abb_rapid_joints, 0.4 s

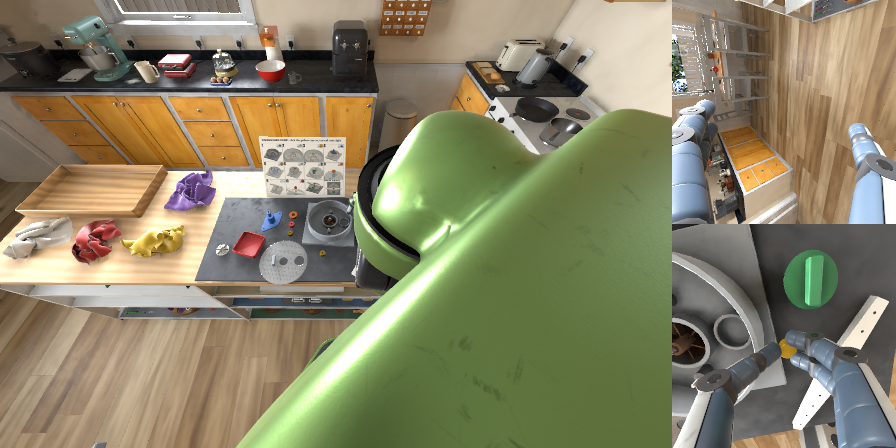R joints 63 12 86 38 -96 95, 343 -601 94, -3 -1 -100, -89 -46 4, 5, tips 0 -11 144, 12 10 146, -12 13 146. L joints 30 -17 140 0 -107 0, 408 407 267, 71 41 -57, -49 -28 -82, 126, tips 0 75 145, 12 -74 147, -12 -74 147. Torso joints 768. Base. Head -54 56. Camera 74 -59 922, 33 -45 -83, -81 -59 0
T_ROB_R: MoveAbsJ [63.2,11.7,86.2,38.3,-96.4,94.6], vmax, fine, tool0;
T_ROB_R: g_MoveTo 5.5;
T_ROB_R: Set_thumb [0.0,-10.9,144.4];
T_ROB_R: Set_index [11.5,10.2,146.4];
T_ROB_R: Set_middle [-11.5,13.1,146.2];
T_ROB_L: MoveAbsJ [29.8,-17.5,139.7,-0.1,-106.9,0.2], vmax, fine, tool0;
T_ROB_L: g_MoveTo 126.1;
T_ROB_L: Set_thumb [0.0,75.2,145.4];
T_ROB_L: Set_index [11.5,-74.1,146.5];
T_ROB_L: Set_middle [-11.5,-74.1,146.5];
Set_torso [768.3];
Set_base [0.0,0.0,0.0];
Set_head [-53.8,55.8];

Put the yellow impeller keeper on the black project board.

T_ROB_R: MoveAbsJ [69.1,12.3,75.5,37.7,-90.7,85.9], vmax, fine, tool0;
T_ROB_R: g_MoveTo 0.0;
T_ROB_R: Set_thumb [0.0,-1.1,139.5];
T_ROB_R: Set_index [11.5,1.2,142.4];
T_ROB_R: Set_middle [-11.5,4.0,142.1];
T_ROB_L: MoveAbsJ [29.7,-17.5,139.7,-0.1,-106.9,0.2], vmax, fine, tool0;
